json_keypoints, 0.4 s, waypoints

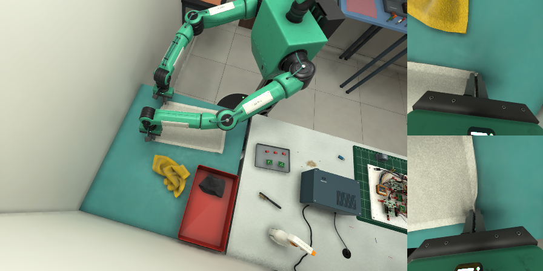R 710 58 16, 6 12 -99, 91 -41 1, 3. L 812 281 16, 7 15 -99, 92 -40 1, 5. Base. Camera 709 688 1020, -17 -33 -93, -97 23 10
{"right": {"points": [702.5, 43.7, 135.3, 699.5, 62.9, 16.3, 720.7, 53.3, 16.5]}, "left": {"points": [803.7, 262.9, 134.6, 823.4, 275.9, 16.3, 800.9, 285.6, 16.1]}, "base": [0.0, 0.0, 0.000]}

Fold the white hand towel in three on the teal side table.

{"right": {"points": [696.7, 46.1, 142.9, 694.2, 64.8, 23.7, 716.7, 54.6, 24.2]}, "left": {"points": [796.3, 266.4, 140.8, 817.2, 279.0, 22.7, 795.4, 288.5, 22.2]}, "base": [0.1, 0.0, 0.000]}
